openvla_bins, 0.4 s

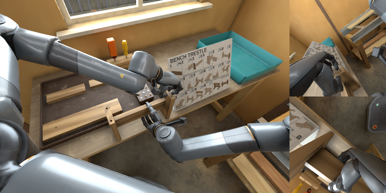R 16 65 644, -43 -72 54, 1 60 80, 63, tips 17 5 124, 27 85 125, 6 85 125, -16 85 121. L 107 -7 582, 8 62 78, -91 37 -20, 7, tips 17 -28 108, 25 -61 104, 6 -44 75, -13 -40 66. Base. Camera 1499, 0 -60 -80

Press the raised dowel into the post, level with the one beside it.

128 128 128 128 128 128 129 128 128 128 128 128 128 128 128 128 128 128 128 128 123 122 128 128 128 33 128 128 128 128 126 129 128 128 128 128 128 128 128 128 128
